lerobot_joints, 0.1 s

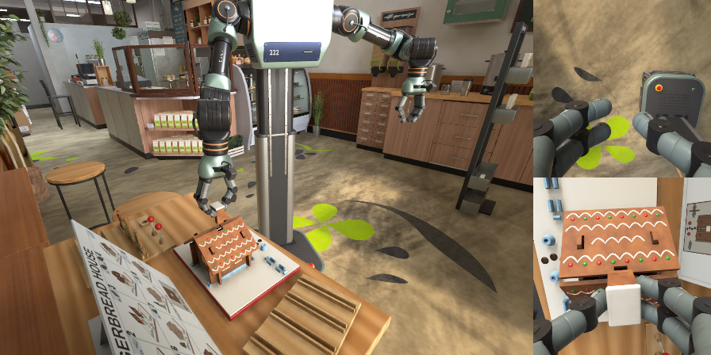R joints 26 15 72 9 -97 59, 557 -368 201, 3 -8 -100, 43 -90 8, 19, tips 0 -18 145, 12 19 146, -12 18 146. L joints -13 72 128 68 -90 126, 351 380 332, 0 0 -100, -1 -100 0, 17, tips 0 18 146, 12 -17 147, -12 -17 146. Torso joints 891. Base. Camera 1146 -394 546, -88 24 -42, 27 96 -2
{"right_j1.pos": 26.0, "right_j2.pos": 14.8, "right_j3.pos": 72.5, "right_j4.pos": 9.3, "right_j5.pos": -96.7, "right_j6.pos": 59.2, "right_grip.pos": 15, "right_thumb_x.pos": 0.0, "right_thumb_y.pos": -17.7, "right_thumb_z.pos": 145.1, "right_index_x.pos": 11.5, "right_index_y.pos": 18.5, "right_index_z.pos": 146.4, "right_middle_x.pos": -11.5, "right_middle_y.pos": 18.4, "right_middle_z.pos": 146.4, "left_j1.pos": -13.3, "left_j2.pos": 71.8, "left_j3.pos": 128.1, "left_j4.pos": 67.6, "left_j5.pos": -90.2, "left_j6.pos": 125.5, "left_grip.pos": 14, "left_thumb_x.pos": 0.0, "left_thumb_y.pos": 17.7, "left_thumb_z.pos": 145.6, "left_index_x.pos": 11.5, "left_index_y.pos": -16.9, "left_index_z.pos": 146.6, "left_middle_x.pos": -11.5, "left_middle_y.pos": -16.9, "left_middle_z.pos": 146.3, "t1.pos": 891.4, "forward.pos": 0.0, "left.pos": 0.0, "turn_left.pos": 0.0}

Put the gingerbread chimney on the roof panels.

{"right_j1.pos": 25.7, "right_j2.pos": 14.8, "right_j3.pos": 71.9, "right_j4.pos": 9.3, "right_j5.pos": -96.0, "right_j6.pos": 59.1, "right_grip.pos": 3, "right_thumb_x.pos": 0.0, "right_thumb_y.pos": -5.1, "right_thumb_z.pos": 140.1, "right_index_x.pos": 11.5, "right_index_y.pos": 8.3, "right_index_z.pos": 143.0, "right_middle_x.pos": -11.5, "right_middle_y.pos": 8.1, "right_middle_z.pos": 143.0, "left_j1.pos": -13.3, "left_j2.pos": 71.8, "left_j3.pos": 128.1, "left_j4.pos": 67.6, "left_j5.pos": -90.2, "left_j6.pos": 125.5, "left_grip.pos": 14, "left_thumb_x.pos": 0.0, "left_thumb_y.pos": 18.7, "left_thumb_z.pos": 145.5, "left_index_x.pos": 11.5, "left_index_y.pos": -16.6, "left_index_z.pos": 146.5, "left_middle_x.pos": -11.5, "left_middle_y.pos": -17.0, "left_middle_z.pos": 146.3, "t1.pos": 891.3, "forward.pos": 0.0, "left.pos": -0.1, "turn_left.pos": 0.0}
